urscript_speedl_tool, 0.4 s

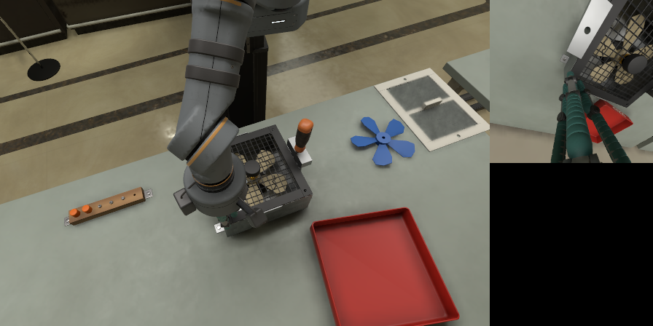R -64 584 204, 0 100 0, -2 0 100, 20. Base. Camera 687, -4 86 50, 100 4 0

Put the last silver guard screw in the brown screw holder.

speedl(in_tool([0.000, 0.000, 0.004, 0.00, 0.00, 0.00]), a=5)
rq_move(241)
set_base([0.000, 0.000, 0.000])
